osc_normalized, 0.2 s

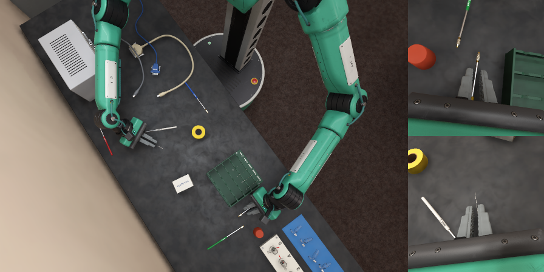R 654 132 16, -19 67 -71, 97 26 -2, 8. L 587 600 16, 58 -12 -81, -22 -98 -1, 12. Camera 595 371 951, -11 -11 -99, -68 74 0

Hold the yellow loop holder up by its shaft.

[0.000, 0.000, 0.000, 0.000, 0.000, 0.000, 0.84, -0.001, 0.001, -0.003, 0.000, 0.000, 0.000, 0.78]
